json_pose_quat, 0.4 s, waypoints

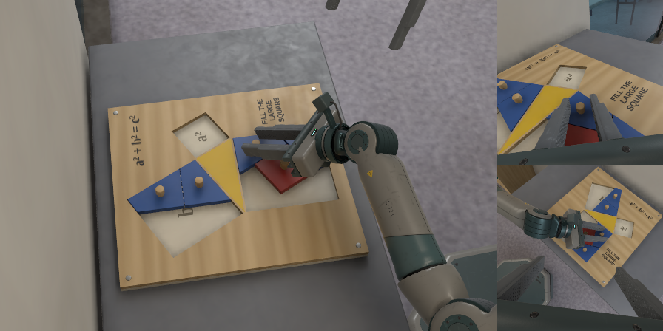R 432 -311 1083, 35 25 -90, 53 -85 -3, 128. L 621 -287 838, 62 -58 -53, -69 -73 0, 36. Camera 825 565 1955, -13 -58 -81, -98 21 0
{"right": {"position": [0.432, -0.311, 1.083], "rotation": [0.074, -0.937, -0.268, -0.210], "gripper": 0.128}, "left": {"position": [0.621, -0.287, 0.838], "rotation": [0.178, 0.813, -0.324, 0.450], "gripper": 0.036}}

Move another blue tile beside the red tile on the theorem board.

{"right": {"position": [0.433, -0.311, 1.083], "rotation": [0.073, -0.937, -0.268, -0.211]}, "left": {"position": [0.646, -0.269, 0.869], "rotation": [0.178, 0.813, -0.322, 0.451]}}
